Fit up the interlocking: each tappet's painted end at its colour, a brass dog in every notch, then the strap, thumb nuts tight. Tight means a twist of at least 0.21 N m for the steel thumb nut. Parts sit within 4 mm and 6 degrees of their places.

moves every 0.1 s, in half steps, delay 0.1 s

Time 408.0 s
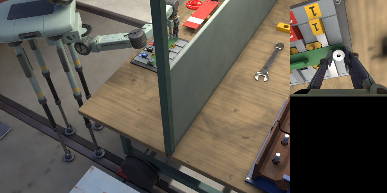C546 R515861735500600501586500552030e459809664

R500500500500614500500
R500500500500612500500
R500500500501612502500
R500500500501612502500
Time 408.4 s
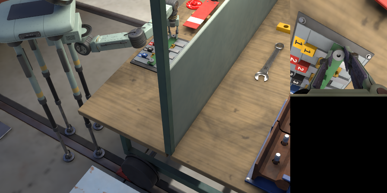C546 R515861735500600500596500471030e459808664

R498500501500610500500
R498500501500608500500
R500500500501608502500
R501500502501608502500
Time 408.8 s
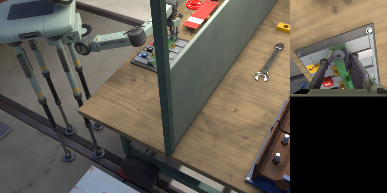C546 R515861735500600500544500410030e458805665

R501500502500610500500
R501500502500610500500
R501500502500610500500
R501500502500610500500
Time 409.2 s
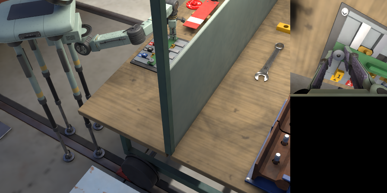C546 R515861735500600499462500407030e457802666

R501500502500608500500
R503500501502608499500
R503500501502610499500
R502500499500606500500
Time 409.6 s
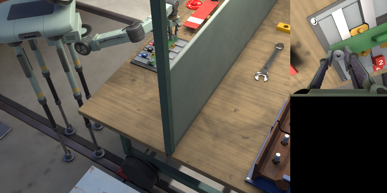C546 R515861735500600500407500464030e457799666

R502500499500588500500
R502500499500566500500
R503500501500538500500
hold
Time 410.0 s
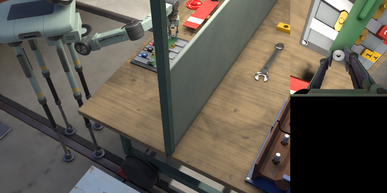C546 R515861735499600500401499514030e456796667

R502500499
hold
R502500499499500498510
hold
hold
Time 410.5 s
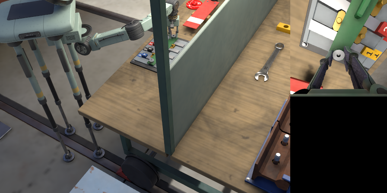C546 R515861735500600499401500515031e456796667

hold
R500500500500494500500
R500500500500474500500
R500500500500450500500
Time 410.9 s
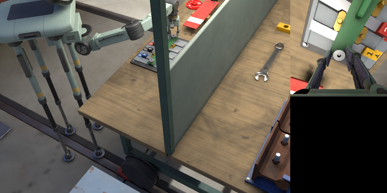C546 R515861735500600499401500510039e456796667

R500500500500422500500
R498500501500400500500
R498500501500394500500
R501500502500390500500
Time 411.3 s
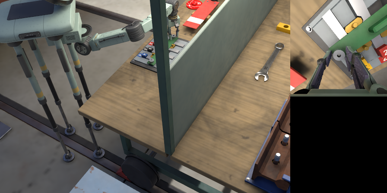C546 R515861735500600499414500450039e457799666

R500500500500392500500
R500500500500390500500
R500500500500392500500
R500500500500390500500
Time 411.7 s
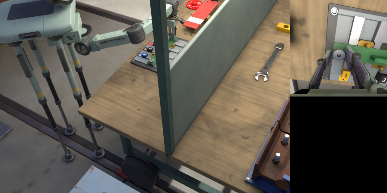C546 R515861735500600500478500402039e458803665

R497502499500392500500
R499500498499390498500
R500500500499390498500
R500500500500390500500
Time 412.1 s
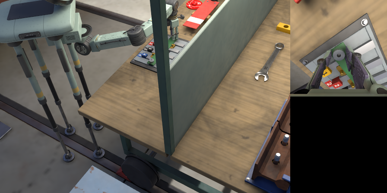C546 R515861735501600500556500417039e458805664

R498500501500390500500
R499500498500390500500
R499500498500394500500
R500500500500392500500
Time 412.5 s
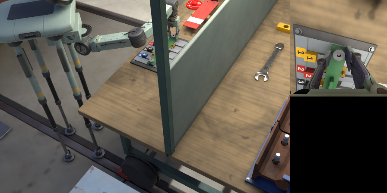C546 R515861735500600501599500485039e459808664

R500500500499390498500
R500500500499390498500
R500500500500390500500
R500502500498392501500
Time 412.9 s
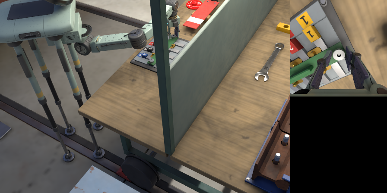C546 R515861735500600501578499562039e459810664

R502502499498390501500
R502500499500388500500
R502498499500390500500
R500500500499396498500
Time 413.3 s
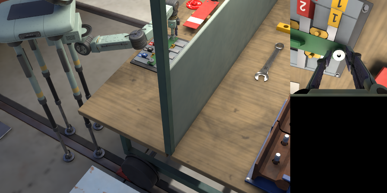C546 R515861735499600500507500600039e459812665

R500500500500412500500
R500500500500432500487
R500500500500464500500
hold
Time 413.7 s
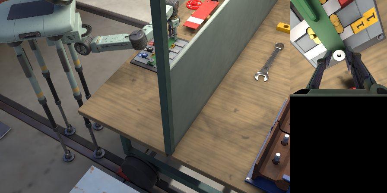C546 R515861735500600500450500587038e460812665

hold
hold
R502500499500500500500
R502500499500500500496
hold
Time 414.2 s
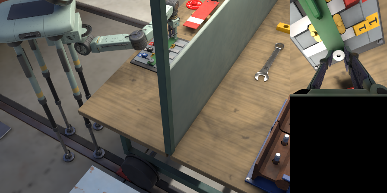C546 R515861735499600500448499585030e460813665

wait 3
R501500497499526498500
R501500497499554498500
R501500497500580500500
R501500497500600500500
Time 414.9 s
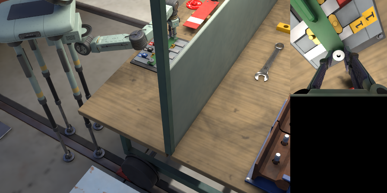C546 R515861735500600500472500596030e459812664

R501500497500612500500
R499500498500612500500
R499500498500610500500
R499500498500612500500e498498496
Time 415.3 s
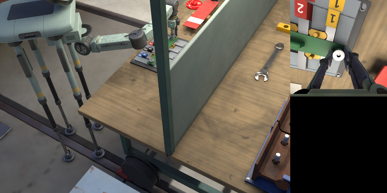C546 R515861735500600500550500587030e459810664

R499500498501612502500
R499500498501610502500
R499500498500612500500
R500500500498612501500
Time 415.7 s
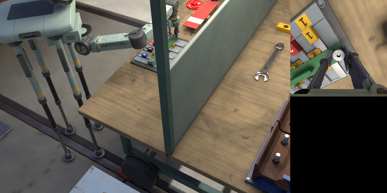C546 R515861735500600501598500522030e459809664

R498500501498612501500
R498500501500612500500
R500500500500608500500
R500500500501610502500
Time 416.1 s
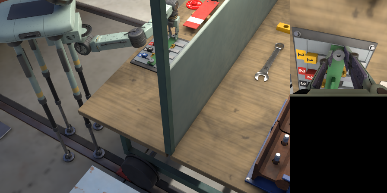C546 R515862735501600500582500443030e458806665

R500500500501608502500
R500500500500608500500
R501500502500610500500
R501500502500610500500
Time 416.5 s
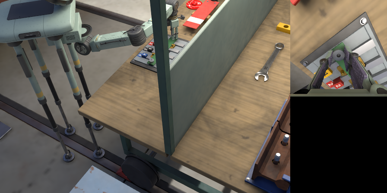C546 R515862735500600500513500401030e458804665

R501500502500608500500
R501500502500610500500
R501500502500610500500
R503500501500608500500
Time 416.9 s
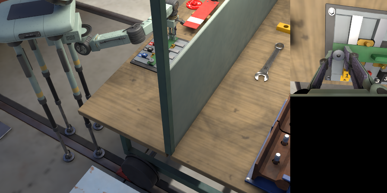C546 R515862735500600499436500423030e457801666

R503500501500610500500
R502500499500606500500
R502500499500588500500
R503500501500568500500
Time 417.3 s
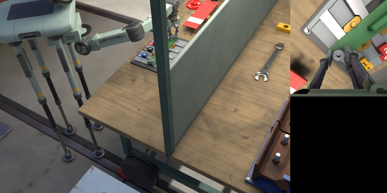C546 R515862735499600500400499491030e456797667

R503500501500536500500
R503500501499512498500
hold
hold
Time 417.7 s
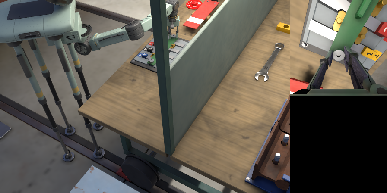C546 R515862735499600499401500515030e456796667

R502500499502498499510
hold
hold
hold
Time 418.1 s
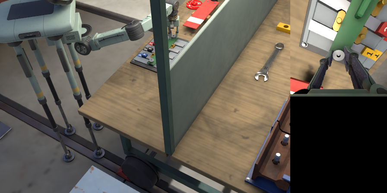C546 R515862735500600500401500514030e456796667

hold
hold
R500500500500496500500
R500500500500476500500
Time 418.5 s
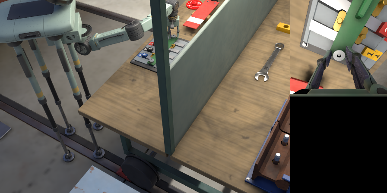C546 R515862735500600500401500514040e456796667

R500500500500450500500
R501500502500420500500
R499500503499400498500
R498500501499392498500
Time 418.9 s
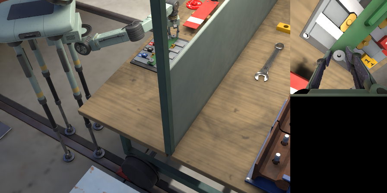C546 R515862735500600500405500469040e457799666

R500500500500390500500
R500502500498390501500
R498500501500390500500
R498500501500392500500
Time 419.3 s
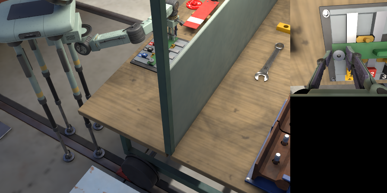C546 R515862736500600500458500409040e458802665

R500500500499392498500
R500500500499392498500
R499500498500390500500
R499500498500392500500
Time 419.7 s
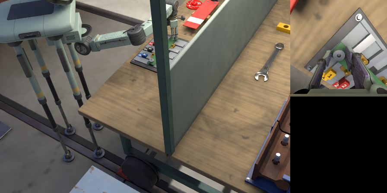C546 R515862735501600500539500408040e458805665

R500500500500392500500
R498500501500390500500
R498502501500390500500
R499500498500392500500
